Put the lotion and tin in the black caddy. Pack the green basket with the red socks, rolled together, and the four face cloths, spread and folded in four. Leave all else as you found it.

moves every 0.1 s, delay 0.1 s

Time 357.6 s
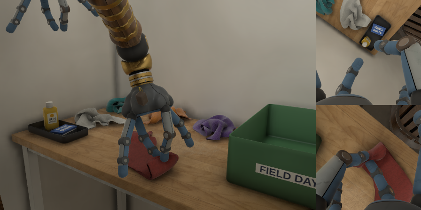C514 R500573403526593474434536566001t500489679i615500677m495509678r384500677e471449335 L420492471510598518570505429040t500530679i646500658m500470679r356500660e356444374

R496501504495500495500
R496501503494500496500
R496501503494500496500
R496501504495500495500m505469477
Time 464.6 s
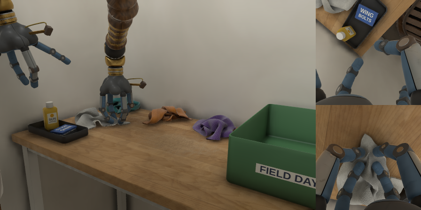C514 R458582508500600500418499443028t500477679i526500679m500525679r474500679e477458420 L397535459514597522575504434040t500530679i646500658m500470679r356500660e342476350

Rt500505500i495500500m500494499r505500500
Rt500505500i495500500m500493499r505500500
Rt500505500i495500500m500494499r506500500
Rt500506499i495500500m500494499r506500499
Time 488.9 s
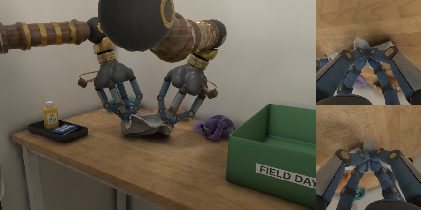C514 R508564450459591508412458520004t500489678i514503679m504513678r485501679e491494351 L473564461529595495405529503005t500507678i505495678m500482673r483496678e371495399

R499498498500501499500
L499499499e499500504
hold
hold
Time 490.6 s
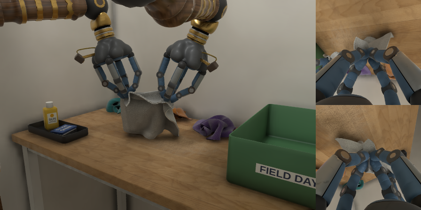C514 R508545450460591509411459521004t500489678i514503679m504513678r485501679e490477350 L472545461530595495405531504005t500507678i505495678m500482673r483496678e369478400

R500498499e501497501
Re501501500
hold
hold
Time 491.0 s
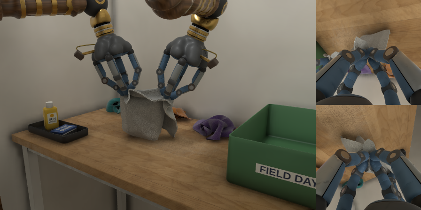C514 R508544450460591509411459521004t500489678i514503679m504513678r485501679e490474350 L472543461530595495405530505005t500507678i505495678m500482673r483496678e369475400

hold
hold
R500498499 L500498500500502500500
R500496500500502499500 L501497502500503500500
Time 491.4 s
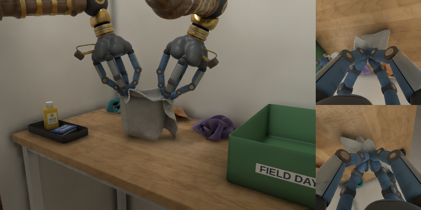C514 R508543450460591509411459521004t500489678i514503679m504513678r485501679e490474350 L472543461530595495405530504005t500507678i505495678m500482673r483496678e369475400

R501494501500503499500 L502495504500504500500
R501494501500504499500 L502494505500505500500
R502493502500504498500 L502493506501507499500
R502492502500504498500 L503492507501508499500
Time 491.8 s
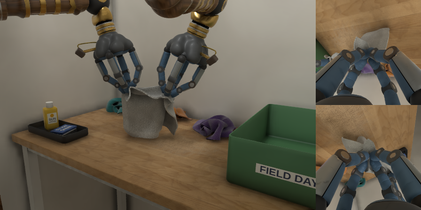C514 R509542451461592510412460525004t500488678i514503679m505512678r485501679e490474350 L473542463530595493405531510005t500507678i505495678m500482672r483496678e372475401

R501492501499505499500 L503492507501507500500
R501492501499505499500 L503492507500507500500
R502492502500505498500 L503492507500507500500
R502492502500505498500 L503492507501507500500
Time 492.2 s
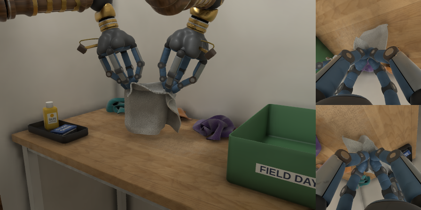C514 R510539452464593512413462531004t500488678i514503679m505512678r485500679e489474349 L474539466530595491407531520005t500507678i505495678m500483672r483496678e377475403

R502492502500505498500 L503492507501508500500
R501491502500505499500 L503491507501508500500
R501492502499505499500 L503492507500507500500
R502492502499505498500 L504492508500507500500
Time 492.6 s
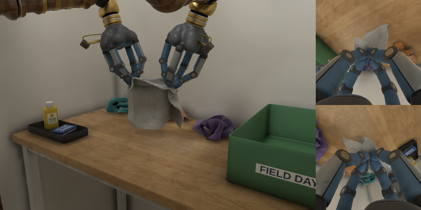C514 R511535453468594514415465538004t500488679i515502679m505512678r485500679e489474349 L476535470529595488411531533004t500507678i505495678m499483672r482496678e382475405

R502492502500504498500 L503492507501507500500
R502492501500504498500 L503492507501507500500
R501492501500505499500 L502493506501507500500
R501493501500504499500 L502493506501506500500
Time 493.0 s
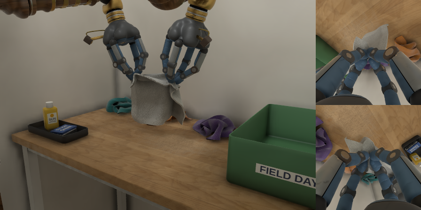C514 R512532454471595516416467544004t500488679i515502679m505512678r485500679e489474349 L478532473527595485415531542004t500507678i505495678m499483672r482496678e387474408

R501495501499503499500 L501494504500505500500
R500496501 L501496503500503500500
R500497500500501499500
hold
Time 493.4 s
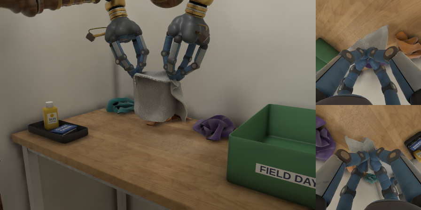C514 R513530455473595516418469548004t500488679i515502679m505512678r485500679e489474349 L479530476527595484418531549004t500507678i505495678m499483672r482497678e391474410

hold
hold
hold
L499499499500501500500
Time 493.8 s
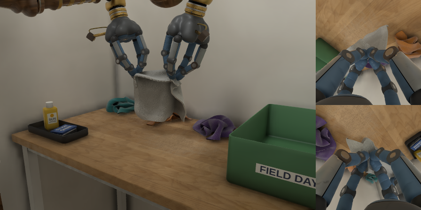C514 R513529455474595516418469549004t500488679i515502679m505512678r485500679e489474349 L479529476526595484418531549004t500507678i505495678m499483672r482496678e391474410

hold
hold
R500503500 L500503501
R501506502 L501507503
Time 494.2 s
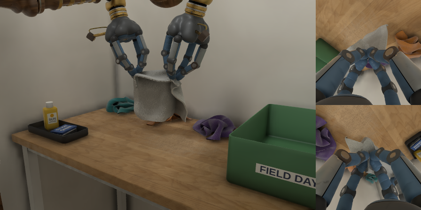C514 R513529455474595516418469549004t500488679i515502679m505512678r485500679e489474349 L479529476526595483419531549004t500507678i505495678m499483672r482497678e391474410

R503510504 L501510504
R504513504 L502513505
R504515504 L502516505
R503516503 L501517504
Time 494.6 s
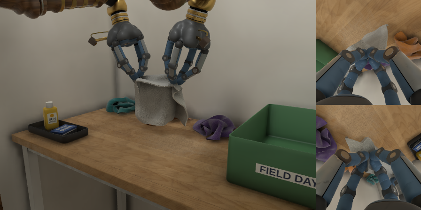C514 R514534457474595516418469549004t500488679i515502679m505512678r485500679e490474351 L480534478526595483419531549004t500507678i505495678m499483672r482496678e393474411

R501517499 L498516500
R498516495 L496515496
R495515490 L494515491i467505475
R493514487 L492515488
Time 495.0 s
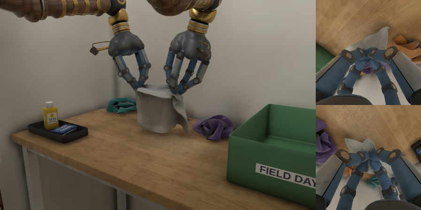C514 R515542457473595516418469549004t500488679i515502679m505512678r485501679e490474351 L480542478526595483419531549004t500507678i505495678m499483672r482496678e393474411

R492514487 L490515486
R492514487 L491515486
R492514487 L491515487
R492515487 L491514487
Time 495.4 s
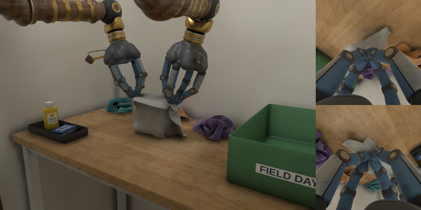C514 R512549452474595516418469549004t500488679i515502679m505512678r485501679e486475346 L477549473526595483419531549004t500507678i505495678m499483672r482496678e388474408

R492514487 L491514486
R492513486 L491514486
R492513485 L490513486
R491513485 L490513485
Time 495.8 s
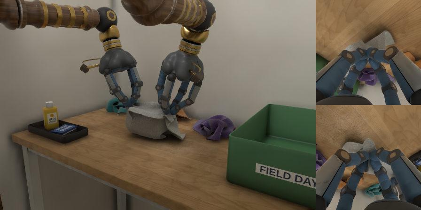C514 R508556446474595516418469549004t500488679i515502679m505512678r485501679e481475342 L473556467526595483419531549004t500507678i505495678m499483672r482496678e382475405

R491513485 L491513485
R492513486 L490513485
R492513486 L490513485
R492512485 L490513485
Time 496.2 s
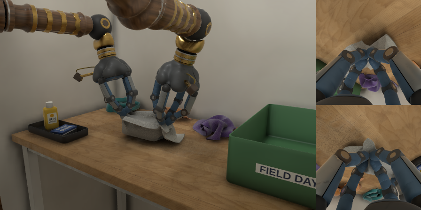C514 R505561441474595516418469549004t500488679i515502679m505512678r485501679e476475337 L470561462526595483419531549004t500507678i505495678m499483672r482496678e376475403

R491512484 L491512485
R491512485 L490512484
R491512485 L490512484
R491511485 L490512484e485498498
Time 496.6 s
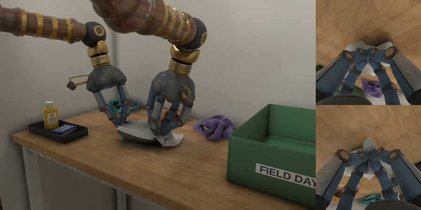C514 R501568434474595516418469549004t500488679i515502679m505512678r485501679e472475333 L466568455526595484419531549004t500507678i505495678m499483672r482496678e371475400

R491510484 L489511484e485498498
R491510484 L489510484
R490510483 L489510483
R490509483 L490509483
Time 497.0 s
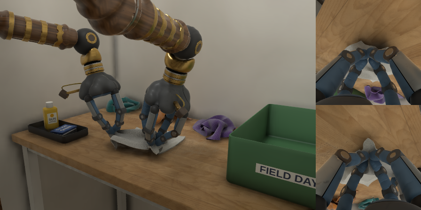C514 R497573427474595516418469549004t500488679i515502679m505512678r485501679e467474329 L462573448526595484419531549004t500507678i505495678m499483672r482496678e365474399

R491508485e488498494 L490509484
R493508487 L491508487
R495506490 L493506489
R495504492 L495504492
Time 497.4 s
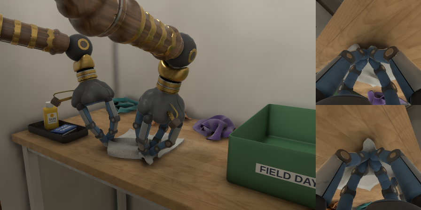C514 R493577421474595516418469549004t500488679i515502679m505512678r485501679e462473325 L458577442526595484419531549004t500507678i505495678m499483672r482496678e360473397

R498501495e502500496
L499500498
hold
hold
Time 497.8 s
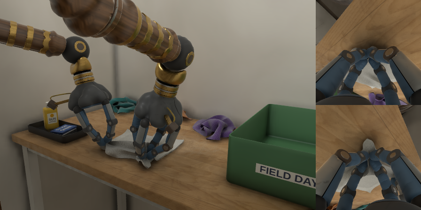C514 R492578419474595516418469549004t500488679i515502679m505512678r485501679e462472323 L457578440526595484419531549004t500507678i505495678m499483672r482496678e358473396

hold
R500496500 L499495500
R501492501 L500491501
R501487501 L501488501
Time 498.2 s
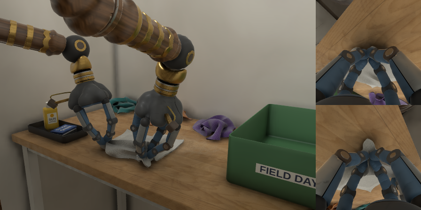C514 R492577419474595516418469549004t500488679i515502679m505512678r485501679e462472323 L457577440526595483419531549004t500507678i505495678m499483672r482496678e358473396

R501484501 L501484502
R502481502 L501481503
R502479502 L502480503
R502479503 L502479503
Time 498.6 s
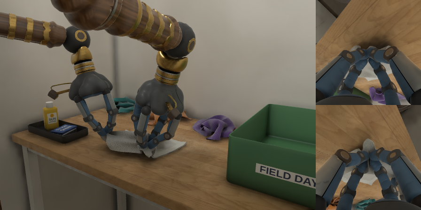C514 R493570420474595516418469549004t500488679i515502679m505512678r485501679e461472322 L457570441526595484419531549004t500507678i505495678m499483672r482496678e357473396

R502479503 L501479503
R502478501 L501479502
R501478500 L501478500
R499479498 L499478499501500501500
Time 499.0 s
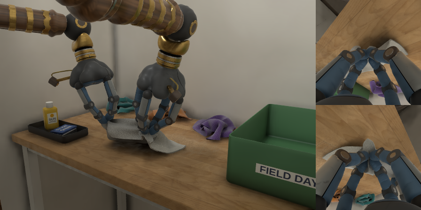C514 R493560421474595516418469549004t500488679i515502679m505512678r485501679e461472322 L458560443526595484419531549004t500507678i505495678m499483672r482496678e356473395

R498479497499500499500 L498479498
R499478497 L498479497500500501500
R499478497 L498479496500500502500
R498479496499500499500e503499494 L498479497
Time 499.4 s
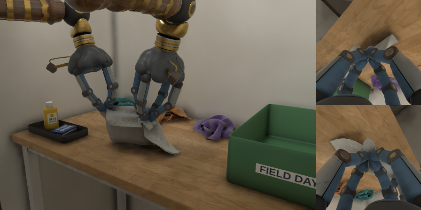C514 R493550421475596516418471549004t500488679i515502679m505512678r485501679e460471320 L458550442525596485418530549004t500507678i505495678m499483672r482496678e354472394

R498479496e504500493 L498479497501500501500
R499479497 L498479497501500501500
R499479497499500499500 L499479497
R499480497 L499480498500500501500
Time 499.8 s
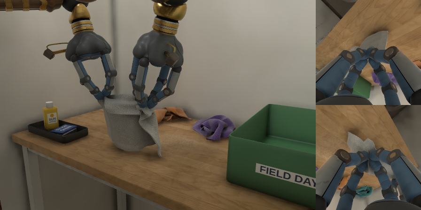C514 R492541419477596515417472549004t500488679i515502679m505512678r485500679e460471317 L457541441524596486418528550004t500507678i505494678m499483672r482496678e353472394

R499484499 L499484499500500502500
R502492503 L502492503
R505500507500501499500 L505501507
R507508510 L506508510
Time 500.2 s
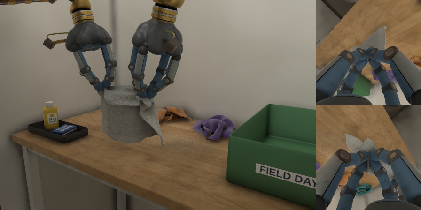C514 R492536420477596514417473549004t500488679i515502679m505512678r485500679e460471317 L457536441523596486417527550004t500507678i505495678m499483672r482496678e354472394

R508513511500500500500 L507512512
R509513513 L508513512501500500500
R509513513 L508513512
R509512513 L508513513
